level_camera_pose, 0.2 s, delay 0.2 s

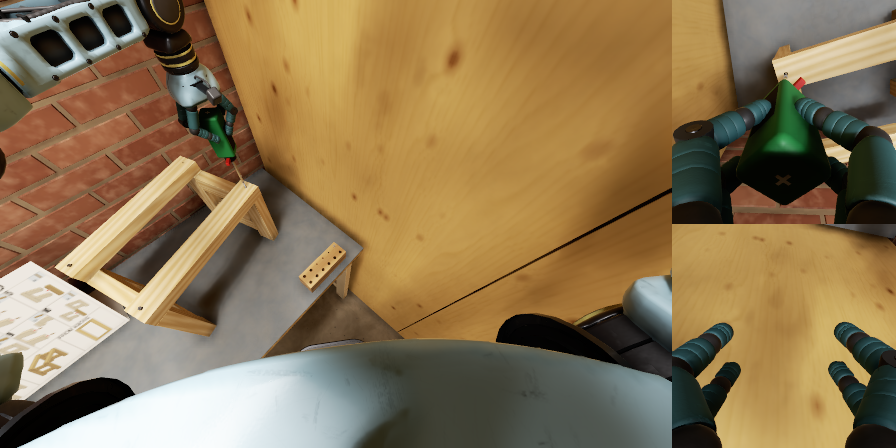R 9 38 329, 23 90 38, -85 -1 53, 78, tips 19 -47 131, 19 47 131, -19 47 131, -19 -47 131. L -267 340 448, 0 100 3, -67 2 -74, 16, tips 21 15 128, 19 -17 129, -19 -16 129, -19 17 129. Base. Camera 1597, 0 86 51, 100 0 0
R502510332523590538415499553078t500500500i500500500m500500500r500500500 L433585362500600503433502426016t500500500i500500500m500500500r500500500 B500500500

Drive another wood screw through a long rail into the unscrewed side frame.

R502510333523590538415499553077 L433587362500600502433501426001t498465476i500549453m500549453r500450453
